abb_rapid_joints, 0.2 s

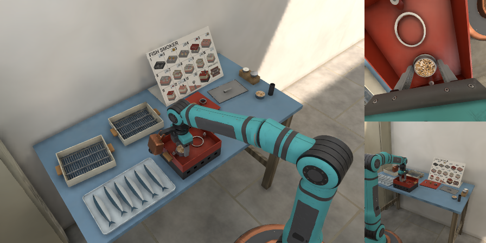R joints -27 -1 109 0 71 -71, 574 260 880, 0 0 -100, -99 -14 0, 61. Base. Camera -237 556 1933, 65 -24 -72, -38 -92 -3
MoveAbsJ [-26.9,-0.7,109.1,-0.2,71.3,-71.0], vmax, fine, tool0;
g_MoveTo 61.3;
Set_base [0.0,0.0,0.0];

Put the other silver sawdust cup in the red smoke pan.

MoveAbsJ [-25.8,-1.3,106.7,-0.2,74.3,-72.2], vmax, fine, tool0;
Set_base [-0.1,0.2,0.0];
